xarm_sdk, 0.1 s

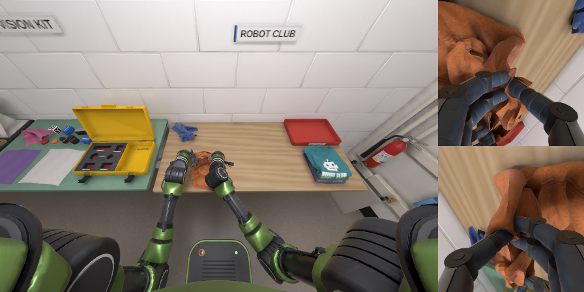R 561 23 153, 56 12 -82, -82 19 -53, 0, tips 0 -4 145, 12 9 146, -12 7 147. L 571 141 151, 55 -26 -79, 83 23 50, 0, tips 0 5 146, 12 -10 146, -12 -9 147. Base. Head 0 52. Camera 109 1 856, 61 0 -79, 0 -100 0
right.set_servo_cartesian([560.9, 23.1, 152.8, -146.9, 11.8, -95.6])
right.set_gripper_position(0)
right.move_thumb(0.0, -4.2, 145.4)
right.move_index(11.5, 9.5, 145.6)
right.move_middle(-11.5, 7.4, 147.4)
left.set_servo_cartesian([570.8, 140.6, 151.2, 147.6, 19.9, 93.0])
left.set_gripper_position(0)
left.move_thumb(0.0, 5.3, 146.1)
left.move_index(11.5, -10.3, 146.3)
left.move_middle(-11.5, -9.3, 147.4)
base.move(0.0, 0.0, 0.0)
head.move(0.1, 52.0)

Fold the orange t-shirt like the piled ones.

right.set_servo_cartesian([547.3, 24.8, 130.7, -140.5, 11.4, -95.1])
right.move_thumb(0.0, 13.2, 135.9)
right.move_index(11.5, -1.2, 141.5)
right.move_middle(-11.5, -8.3, 139.9)
left.set_servo_cartesian([557.5, 141.9, 129.4, 140.6, 21.4, 91.1])
left.move_thumb(0.0, -14.1, 135.7)
left.move_index(11.5, 2.9, 140.7)
left.move_middle(-11.5, 6.9, 140.1)
base.move(0.1, 0.0, 0.0)
head.move(0.1, 52.1)
